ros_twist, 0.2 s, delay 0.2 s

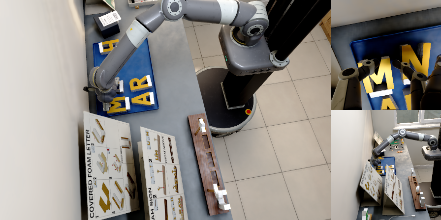R 784 159 36, 13 -8 -99, -22 -97 5, 34, tips 0 -30 176, 30 125 157, 0 28 178, -30 125 157. Base. Camera 562 663 1125, -6 -35 -94, -99 15 0

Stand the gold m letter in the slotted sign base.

twist: {linear: {x: 0.000, y: 0.000, z: 0.000}, angular: {x: 0.00, y: 0.00, z: 0.00}}
gripper: {position: 0.028}
thumb: {thumb_x: 0.000, thumb_y: 0.026, thumb_z: 0.000}
index: {index_x: 0.000, index_y: 0.000, index_z: 0.000}
middle: {middle_x: 0.000, middle_y: -0.030, middle_z: 0.000}
ring: {ring_x: 0.000, ring_y: 0.000, ring_z: 0.000}
cmd_vel: {linear: {x: 0.000, y: 0.000}, angular: {z: 0.00}}
